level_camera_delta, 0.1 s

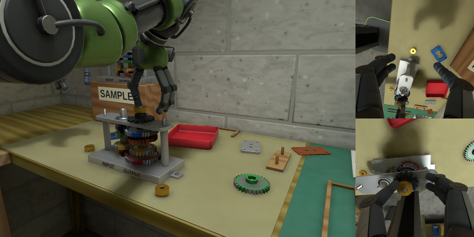R -64 124 587, 0 100 0, 84 0 -54, 55, tips 0 -41 147, 12 31 147, -12 30 147. L -298 80 722, 0 100 0, 38 0 92, 79, tips 0 49 146, 12 -47 147, -12 -48 147. Base. Camera 286, 0 26 97, 100 2 0

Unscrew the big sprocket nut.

R495500461499500500491t500509499i500500500m500500500 L500499499500500500501t500500500i500500500m500500500
